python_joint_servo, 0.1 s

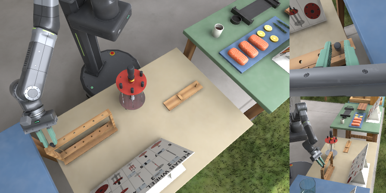R joints 82 63 50 40 36 119, 206 -771 235, 46 -50 -73, -74 -67 0, 24. Torso joints 527. Base. Camera 587 -812 1000, -13 43 -89, 93 36 3
arm.servo_j([1.429, 1.100, 0.876, 0.706, 0.631, 2.081])
arm.gripper.move(0.024)
torso.move(0.527)
base.move(0.000, 0.000, 0.000)

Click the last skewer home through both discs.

arm.servo_j([1.429, 1.114, 0.877, 0.720, 0.618, 2.064])
